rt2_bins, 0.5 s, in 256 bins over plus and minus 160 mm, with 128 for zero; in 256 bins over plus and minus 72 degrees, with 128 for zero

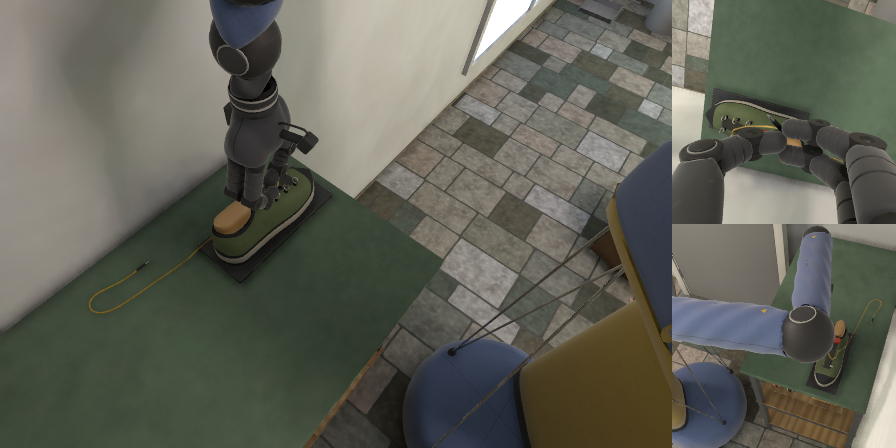R 683 -189 252, 0 0 -100, 43 90 0, 0, tips 0 -9 158, 15 7 160, -15 4 159. Base. Camera 585 218 792, -2 -54 -84, -100 -4 5

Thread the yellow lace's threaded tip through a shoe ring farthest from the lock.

0 132 171 53 128 129 112 255 128 128 128 128 128 128 128 128 128 128 128 128
